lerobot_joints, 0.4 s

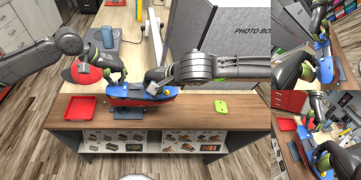R joints 97 44 -96 129 59 -65 62, 414 -64 1005, 3 1 -100, 85 53 3, 11, tips 16 34 123, 24 62 125, 6 58 125, -10 40 62, -21 40 56. L joints 78 43 -72 105 90 -63 -9, 467 75 1007, 0 -3 -100, -36 93 -3, 13, tips 14 -33 124, 25 -60 126, 6 -62 125, -10 -40 62, -21 -40 55. Torso joints 431. Base. Head 0 50. Camera 100 0 1396, 64 0 -77, 0 -100 0
{"right_j1.pos": 97.0, "right_j2.pos": 43.5, "right_j3.pos": -95.9, "right_j4.pos": 129.3, "right_j5.pos": 59.2, "right_j6.pos": -65.0, "right_j7.pos": 62.5, "right_grip.pos": 11, "right_thumb_x.pos": 16.4, "right_thumb_y.pos": 34.0, "right_thumb_z.pos": 123.4, "right_index_x.pos": 24.4, "right_index_y.pos": 61.6, "right_index_z.pos": 125.2, "right_middle_x.pos": 6.3, "right_middle_y.pos": 58.0, "right_middle_z.pos": 124.6, "right_ring_x.pos": -10.0, "right_ring_y.pos": 40.1, "right_ring_z.pos": 61.5, "right_little_x.pos": -21.1, "right_little_y.pos": 39.9, "right_little_z.pos": 55.8, "left_j1.pos": 78.0, "left_j2.pos": 43.3, "left_j3.pos": -72.3, "left_j4.pos": 105.4, "left_j5.pos": 90.2, "left_j6.pos": -63.2, "left_j7.pos": -9.3, "left_grip.pos": 13, "left_thumb_x.pos": 13.7, "left_thumb_y.pos": -33.4, "left_thumb_z.pos": 123.8, "left_index_x.pos": 24.6, "left_index_y.pos": -60.3, "left_index_z.pos": 125.6, "left_middle_x.pos": 6.0, "left_middle_y.pos": -62.1, "left_middle_z.pos": 124.6, "left_ring_x.pos": -9.7, "left_ring_y.pos": -40.1, "left_ring_z.pos": 61.6, "left_little_x.pos": -20.7, "left_little_y.pos": -39.9, "left_little_z.pos": 55.4, "t1.pos": 431.5, "forward.pos": 0.0, "left.pos": 0.0, "turn_left.pos": 0.0, "pan.pos": -0.1, "tilt.pos": 50.0}

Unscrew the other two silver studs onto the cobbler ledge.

{"right_j1.pos": 96.6, "right_j2.pos": 47.6, "right_j3.pos": -96.4, "right_j4.pos": 118.3, "right_j5.pos": 90.3, "right_j6.pos": -47.8, "right_j7.pos": 4.3, "right_grip.pos": 0, "right_thumb_x.pos": 16.9, "right_thumb_y.pos": 48.4, "right_thumb_z.pos": 118.5, "right_index_x.pos": 22.7, "right_index_y.pos": 53.3, "right_index_z.pos": 122.5, "right_middle_x.pos": 6.0, "right_middle_y.pos": 51.4, "right_middle_z.pos": 121.3, "right_ring_x.pos": -9.9, "right_ring_y.pos": 41.1, "right_ring_z.pos": 57.9, "right_little_x.pos": -21.3, "right_little_y.pos": 40.8, "right_little_z.pos": 53.2, "left_j1.pos": 78.1, "left_j2.pos": 42.4, "left_j3.pos": -73.9, "left_j4.pos": 117.9, "left_j5.pos": 60.6, "left_j6.pos": -71.4, "left_j7.pos": 42.8, "left_grip.pos": 0, "left_thumb_x.pos": 17.8, "left_thumb_y.pos": -48.5, "left_thumb_z.pos": 118.8, "left_index_x.pos": 22.3, "left_index_y.pos": -52.9, "left_index_z.pos": 122.6, "left_middle_x.pos": 6.1, "left_middle_y.pos": -55.9, "left_middle_z.pos": 122.5, "left_ring_x.pos": -9.6, "left_ring_y.pos": -41.0, "left_ring_z.pos": 57.2, "left_little_x.pos": -21.1, "left_little_y.pos": -40.7, "left_little_z.pos": 52.3, "t1.pos": 431.7, "forward.pos": 0.0, "left.pos": 0.0, "turn_left.pos": 0.0, "pan.pos": 0.0, "tilt.pos": 50.0}
